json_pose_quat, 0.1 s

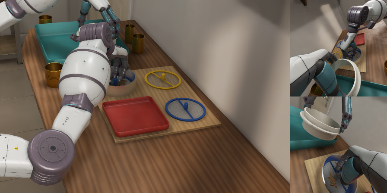R 920 88 844, 4 3 -100, 87 48 5, 6, tips 22 43 153, 30 70 154, 6 69 155. L 920 271 958, 2 -2 -100, -56 83 -3, 119, tips 21 18 149, 31 -137 149, 6 -136 153. Camera 399 -1142 1610, 40 75 -53, 90 -43 7
{"right": {"position": [0.920, 0.088, 0.844], "rotation": [0.013, 0.507, 0.861, 0.023], "gripper": 0.006, "thumb": [0.022, 0.043, 0.153], "index": [0.030, 0.070, 0.154], "middle": [0.006, 0.069, 0.155]}, "left": {"position": [0.920, 0.271, 0.958], "rotation": [0.004, -0.290, 0.957, -0.014], "gripper": 0.119, "thumb": [0.021, 0.018, 0.149], "index": [0.031, -0.137, 0.149], "middle": [0.006, -0.136, 0.153]}}

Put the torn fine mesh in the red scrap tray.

{"right": {"gripper": 0.005, "thumb": [0.021, 0.042, 0.153], "index": [0.030, 0.065, 0.154], "middle": [0.006, 0.070, 0.154]}, "left": {"position": [0.919, 0.271, 0.959], "thumb": [0.019, -0.004, 0.152], "index": [0.029, -0.112, 0.155], "middle": [0.007, -0.112, 0.156]}}
